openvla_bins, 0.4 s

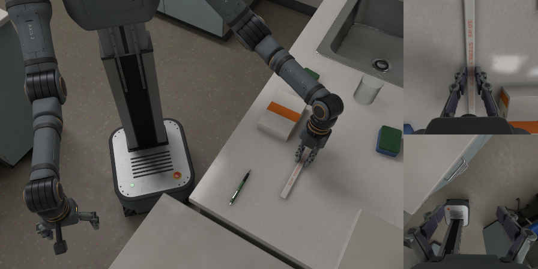R -337 254 1001, 0 55 84, -97 19 -13, 106. L 326 78 1214, -9 67 74, -85 -44 29, 19. Camera 1079, 0 -55 -83

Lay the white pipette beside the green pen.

128 128 128 128 128 128 255 126 114 104 128 128 128 0
